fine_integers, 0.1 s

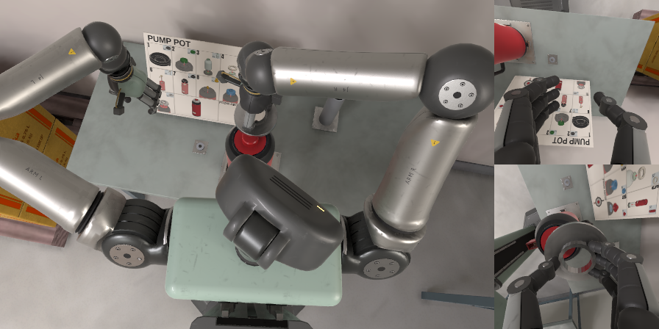R 394 8 402, 3 -2 -100, 95 -32 4, 51, tips 0 -34 144, 23 26 146, 0 35 146, -23 24 146. L 448 326 334, 2 -1 -100, 14 99 -1, 54, tips 0 37 145, 23 -35 147, 0 -35 147, -23 -35 147. Base. Camera 0 15 1225, 30 1 -95, 5 -100 0
39403,804,40174,25238,18158,283,5124,0,-3384,14429,2303,2605,14585,0,3510,14622,-2303,2441,14561,44771,32590,33408,2129,31154,-125,5389,0,3653,14475,2303,-3484,14666,0,-3507,14697,-2303,-3514,14687,0,0,0

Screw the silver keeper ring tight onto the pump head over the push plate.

36705,1938,39880,23075,20923,265,3633,0,145,13093,2303,980,14125,0,1221,14123,-2303,981,14123,44803,32609,33374,2127,31153,-121,5386,0,3725,14479,2303,-3501,14640,0,-3542,14696,-2303,-3585,14663,-5,1,-1
